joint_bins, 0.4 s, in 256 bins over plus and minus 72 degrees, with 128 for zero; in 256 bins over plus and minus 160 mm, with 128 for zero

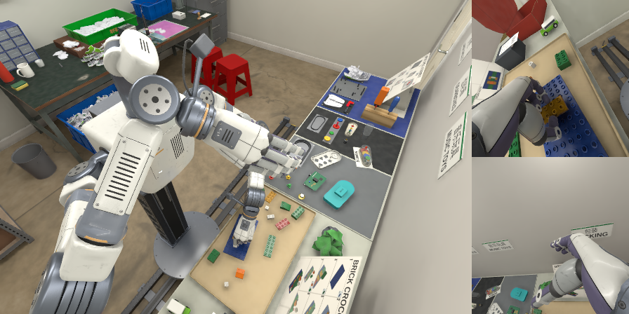R joints 112 29 -53 105 -104 88 -71, 485 6 725, 21 75 -62, 97 -24 4, 96, tips 15 -12 123, 21 106 124, 4 106 125, -13 107 122, -28 104 102. L joints 32 37 -69 105 57 -49 -22, 394 38 23, 0 0 -100, -20 98 0, 16, tips 17 -25 107, 17 -67 108, 6 -45 63, -10 -43 56, -22 -42 51. Torso joints 803. Base. Camera 610 -298 1052, -37 53 -77, 82 57 0

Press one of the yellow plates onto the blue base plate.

128 128 128 128 128 128 128 255 128 128 128 128 128 128 128 128 128 128 128 128 128 128 128 129 127 127 126 130 127 126 1 128 128 128 128 128 128 128 128 128 128 128 128 128 128 128 128 128 128 128
